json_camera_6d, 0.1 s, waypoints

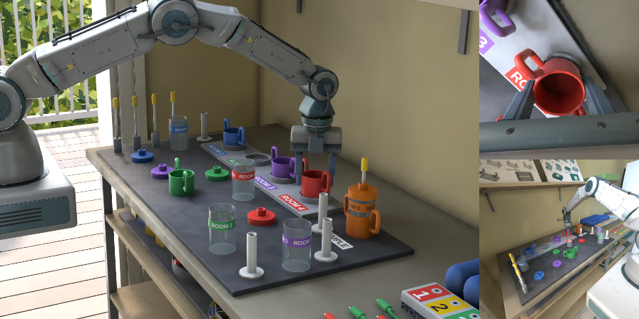R 170 46 1672, 0 95 33, 99 4 -11, 59. Base. Camera 656, 0 -95 -33
{"arm": {"position": [0.170, 0.046, 1.672], "rotation": [0.112, -0.323, 0.940, 0.994, 0.037, -0.106], "gripper": 0.059}, "base": [0.000, 0.000, 0.000]}

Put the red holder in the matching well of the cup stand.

{"arm": {"position": [0.169, 0.051, 1.674], "rotation": [0.115, -0.322, 0.940, 0.993, 0.036, -0.109], "gripper": 0.056}, "base": [0.000, 0.000, 0.000]}
